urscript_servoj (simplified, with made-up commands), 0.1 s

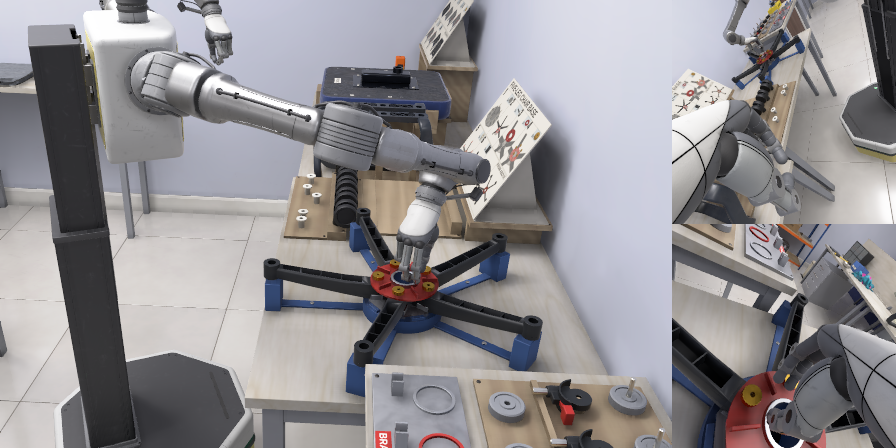R joints 63 69 -80 75 -97 103 -17, 526 -488 896, 0 0 -100, -81 -58 0, 30, tips 15 27 134, 26 73 135, 7 74 135, -11 43 71. L joints 80 119 -90 103 145 -77 -90, 365 579 1092, 0 0 -100, -17 99 0, 4, tips 17 -36 122, 19 -66 124, 7 -47 80, -11 -43 71. Torso joints 762. Base. Camera -117 -1516 1620, 36 81 -46, 92 -38 4
right: servoj([1.0956, 1.2045, -1.4019, 1.3102, -1.6877, 1.8029, -0.2889])
right: rq_move(182)
right: set_thumb([0.015, 0.027, 0.134])
right: set_index([0.026, 0.073, 0.135])
right: set_middle([0.007, 0.074, 0.135])
right: set_ring([-0.011, 0.043, 0.071])
left: servoj([1.3882, 2.0825, -1.5723, 1.8040, 2.5302, -1.3410, -1.5746])
left: rq_move(245)
left: set_thumb([0.017, -0.036, 0.122])
left: set_index([0.019, -0.066, 0.124])
left: set_middle([0.007, -0.047, 0.080])
left: set_ring([-0.011, -0.043, 0.071])
set_torso([0.762])
set_base([0.000, 0.000, 0.0000])

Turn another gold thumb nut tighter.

right: servoj([1.1331, 1.2467, -1.4503, 1.4578, -1.8759, 1.7145, -0.5545])
right: set_ring([-0.011, 0.043, 0.072])
left: rq_move(246)
left: set_index([0.018, -0.065, 0.124])
set_base([0.000, 0.000, 0.0001])
